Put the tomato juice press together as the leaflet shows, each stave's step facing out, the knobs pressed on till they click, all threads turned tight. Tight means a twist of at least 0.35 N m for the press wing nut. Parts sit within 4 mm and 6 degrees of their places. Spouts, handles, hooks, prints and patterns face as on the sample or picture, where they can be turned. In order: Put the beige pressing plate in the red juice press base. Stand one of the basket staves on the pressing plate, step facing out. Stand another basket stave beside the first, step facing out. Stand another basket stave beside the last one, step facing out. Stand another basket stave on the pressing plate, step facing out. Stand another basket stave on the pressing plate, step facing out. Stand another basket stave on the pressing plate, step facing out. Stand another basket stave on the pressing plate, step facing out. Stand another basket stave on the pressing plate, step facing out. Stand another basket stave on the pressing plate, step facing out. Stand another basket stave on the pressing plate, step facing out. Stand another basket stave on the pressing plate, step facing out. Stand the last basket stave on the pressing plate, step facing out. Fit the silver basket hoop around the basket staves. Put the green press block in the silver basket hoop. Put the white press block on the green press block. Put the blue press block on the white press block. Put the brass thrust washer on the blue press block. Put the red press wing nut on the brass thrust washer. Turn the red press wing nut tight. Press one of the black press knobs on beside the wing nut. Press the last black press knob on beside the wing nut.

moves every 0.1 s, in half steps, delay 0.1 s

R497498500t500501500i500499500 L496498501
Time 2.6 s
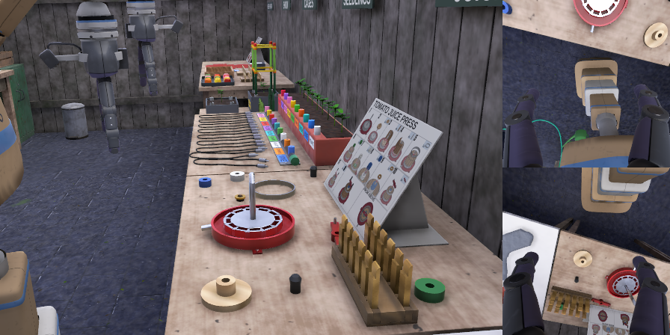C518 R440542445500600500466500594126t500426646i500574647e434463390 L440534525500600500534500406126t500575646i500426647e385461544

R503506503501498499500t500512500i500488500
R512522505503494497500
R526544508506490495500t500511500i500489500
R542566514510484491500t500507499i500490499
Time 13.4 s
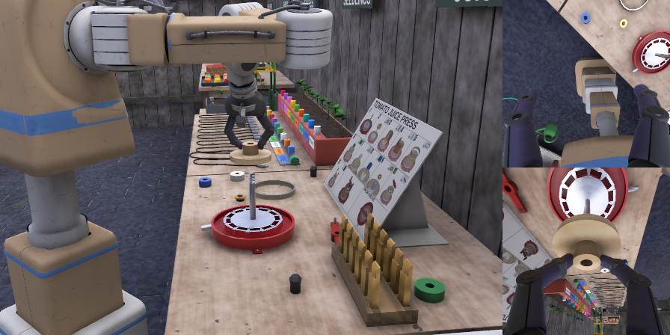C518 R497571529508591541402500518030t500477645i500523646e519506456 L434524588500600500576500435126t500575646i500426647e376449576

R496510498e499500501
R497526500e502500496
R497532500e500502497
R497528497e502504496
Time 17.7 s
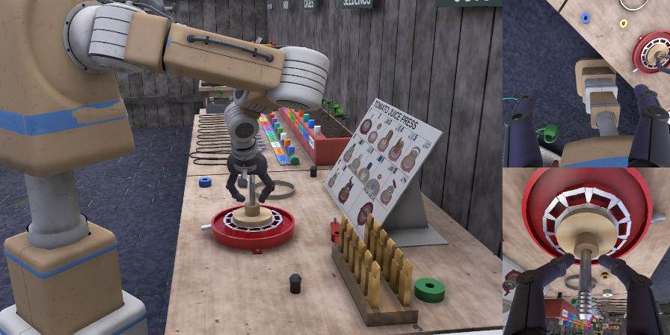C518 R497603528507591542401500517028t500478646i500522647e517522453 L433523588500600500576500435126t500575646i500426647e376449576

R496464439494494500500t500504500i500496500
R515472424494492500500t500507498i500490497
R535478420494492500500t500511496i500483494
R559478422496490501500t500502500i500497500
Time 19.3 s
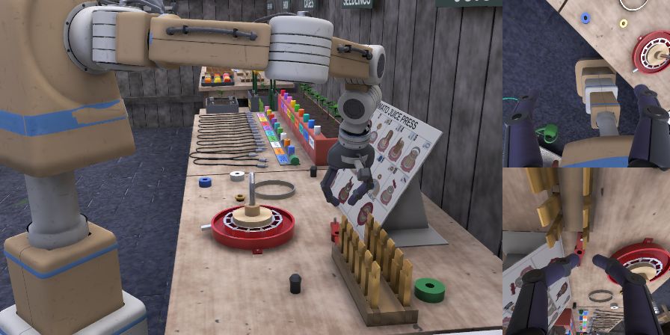C518 R546593490497595531400499493016t500483646i500516646e514509429 L433523588500600500576500435126t500575646i500426647e375450576

hold
hold
R497496500
R497500500
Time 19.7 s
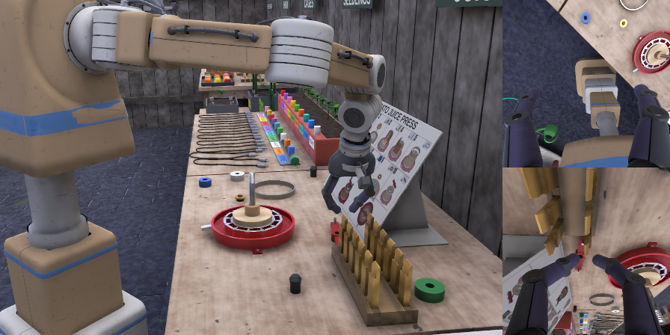C518 R546596490498595531400500493016t500483646i500516646e514510429 L433523588500600500576500435126t500575646i500426647e375450576

R497510500
R497520500500498500500t500504500i500496500
R496524501
R496524501t500504500i500496500
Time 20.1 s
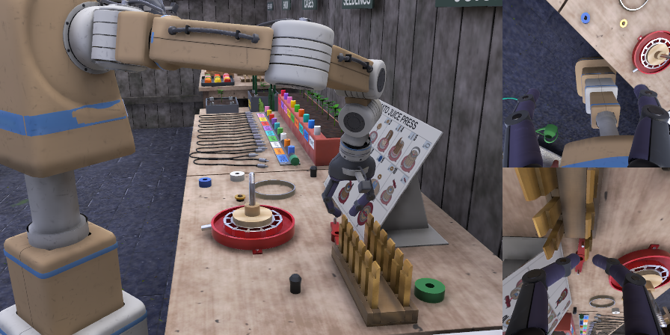C518 R547599490497595531400500492016t500484646i500516646e514511430 L433523588500600500576500435126t500575646i500426647e375450576

R497514500t500504500i500495500
R497502500t500504500
Rt500504500i500495500
Rt500500501i500499500
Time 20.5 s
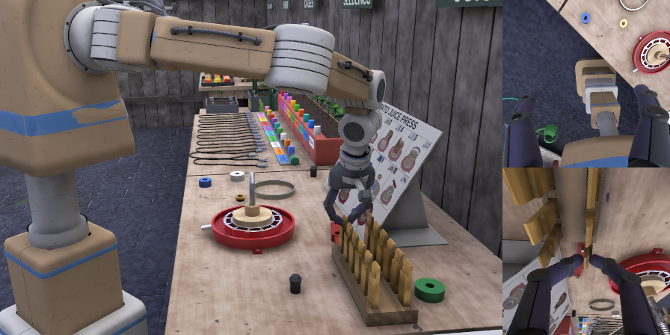C518 R547603490497595531400500492005t500489646i500511647e514513431 L433523588500600500576500435126t500575646i500426647e375450576

Rt500507497i500488495
Rt500515492i500478488
R497494500t500521488i500470482
R497480500t500519489i500472483
R494462500t500519490i500471483
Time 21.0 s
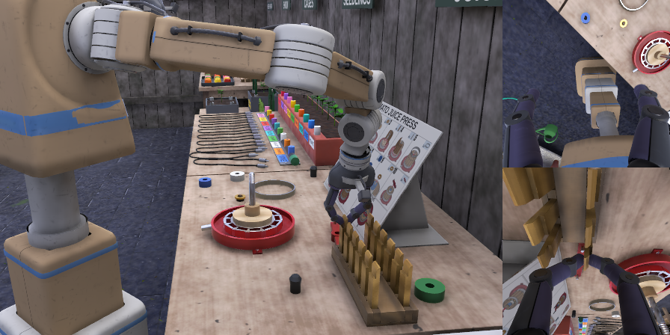C518 R547603490497595531400500492001t500491645i500509646e514513431 L433523588500600500576500435126t500575646i500426647e375450576

R493446504500508500500
R490436509500518500500
R479442519500532500500
R467454532500546500500
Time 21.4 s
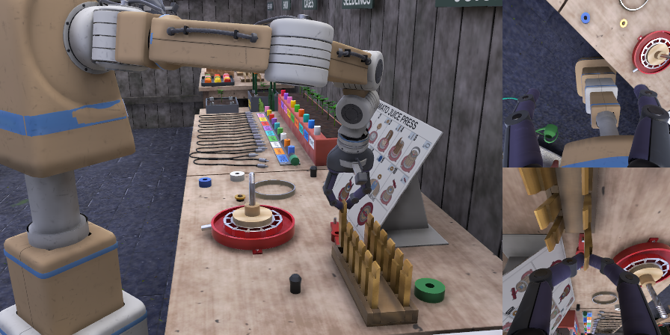C518 R546593491500595531400500499000t500492645i500508646e514510428 L433523588500600500576500435126t500575646i500426647e375450576

R459470545500556500500
R452484554499560501500
R446492559500562503500e517502552
R443492562501566501500e519502569
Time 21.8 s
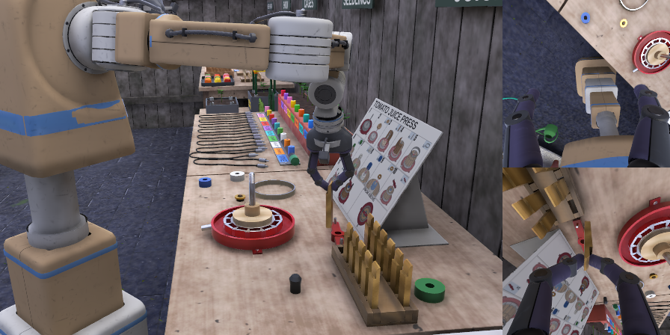C518 R538586500512595529407500536000t500492645i500508646e514509430 L433523588500600500576500435126t500575646i500426647e375450576

R444490561501564501500e520494585
R444492561501564501500e516478607
R446492559500566500500e508468625
R446490559500566500500e494458631 Le507500499
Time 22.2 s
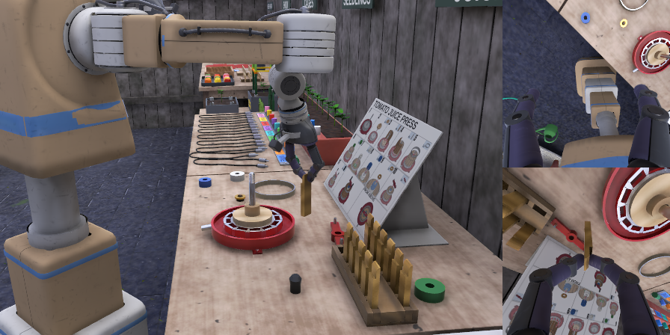C518 R527585513523595521434499575000t500492645i500508646e518507448 L433524588500600500576500435126t500575646i500426647e375450576

R444490561501566501500e479456638
R446490562501566501500e463452635
R446492559501566501500e448454630
R447492558500566500500e437460618
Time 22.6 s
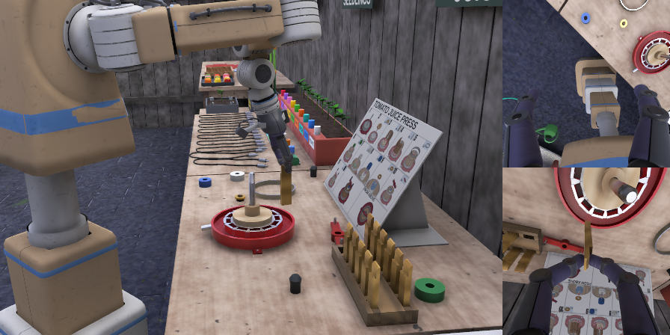C518 R516584526530595508477499597000t500492645i500508646e514497477 L433523588500600500576500435126t500575646i500426647e376449576

R450496555500562500500e431468605
R455506551501556501500e430480590
R462524542503550500500e439504573
R473536530501540499500e456528553
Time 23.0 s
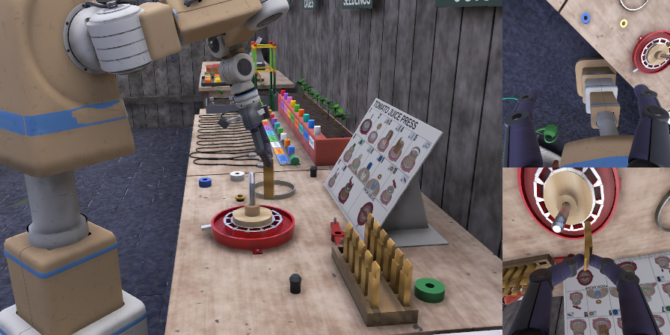C518 R506584538530595494524499597000t500492645i500508646e500490500 L433523588500600500576500435126t500575646i500426647e376450576

R484540515500524500500
R491534505
R497518500
hold
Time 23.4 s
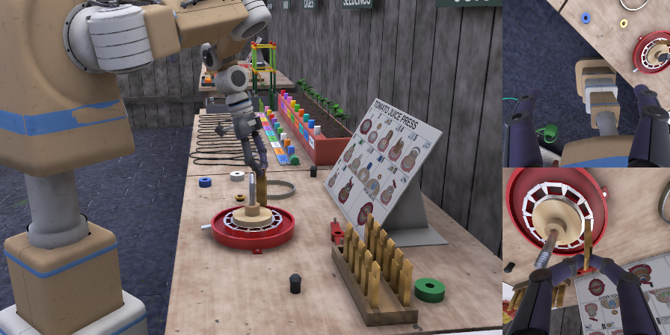C518 R503593543528595488542499591000t500492645i500508646e494496509 L433524588500600500576500435126t500575646i500426647e375450576

hold
hold
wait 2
R499498496
hold
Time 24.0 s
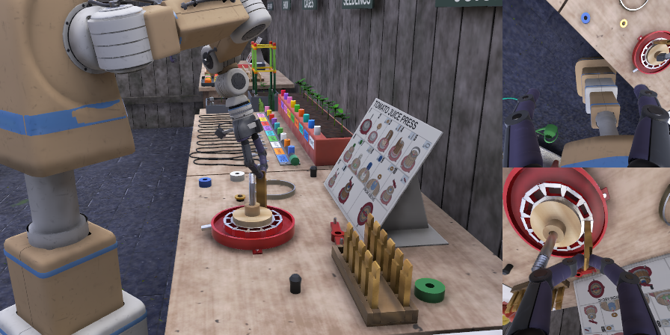C518 R503594543528595488542499591000t500492645i500508646e494497509 L433523588500600500576500435126t500575646i500426647e375450576

R500498497
hold
hold
hold
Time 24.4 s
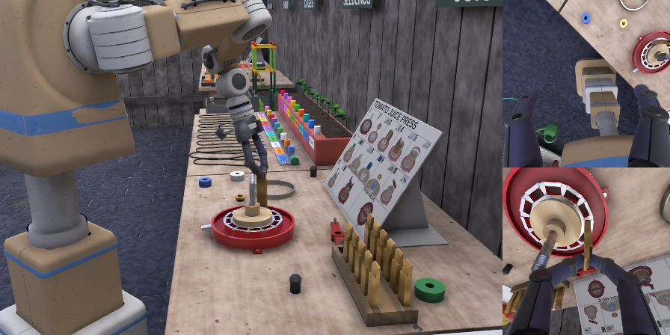C518 R503594543528595488542499591000t500492645i500508646e494497508 L433523588500600500576500435126t500575646i500426647e375450576

R497498497
R499500496501502499500
R500502497
R499506499
R497508497
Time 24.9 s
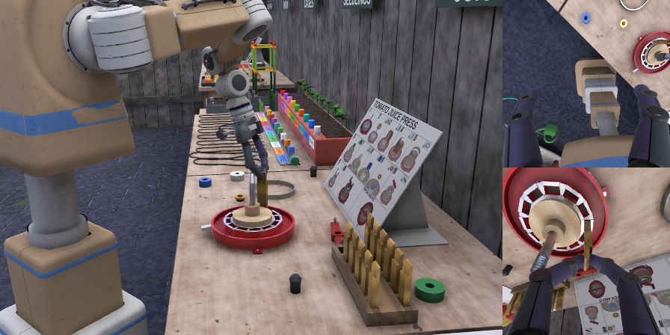C518 R503595542529595489543498590000t500492645i500508646e494497508 L433523588500600500576500435126t500575646i500426647e375450576

R497510497
R499510499
R499508499
R497508500
